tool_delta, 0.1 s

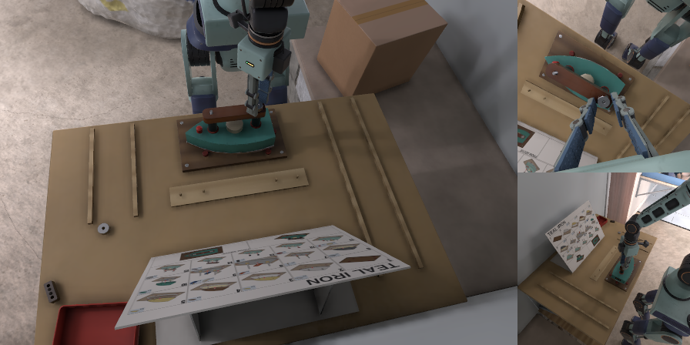R 42 597 490, 0 100 0, 54 0 84, 33. Base. Camera 747, 7 89 46, 100 -7 0

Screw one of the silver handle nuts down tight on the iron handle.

R500500500500500448500 B500500500
